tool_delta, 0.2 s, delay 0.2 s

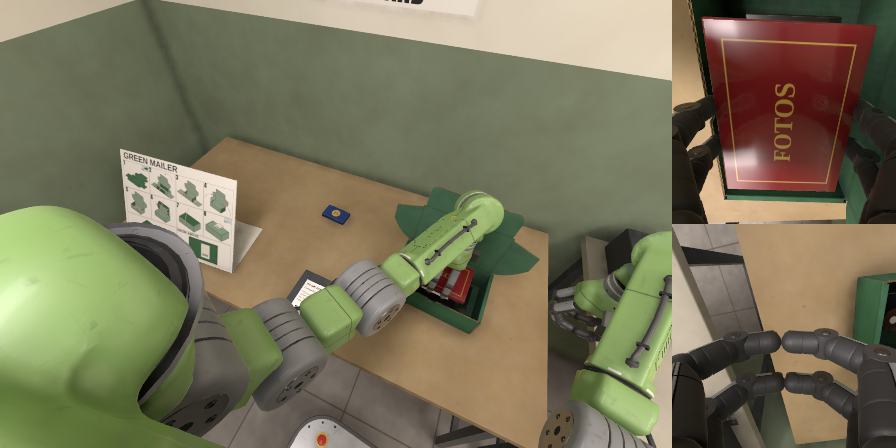R 498 621 239, 0 100 0, -82 0 57, 0, tips 18 -9 129, 18 6 128, -18 7 128, -18 -7 128. L 292 705 409, -1 100 0, 49 0 87, 104, tips 18 61 148, 18 -59 147, -18 -60 147, -18 60 147. Base. Camera 815, 0 77 64, 100 0 0

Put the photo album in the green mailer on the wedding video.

R500500500t500517488i500477481m500477481r500523481 L500506550499500500485t500481502i500532500m500533500r500464500 B500500500
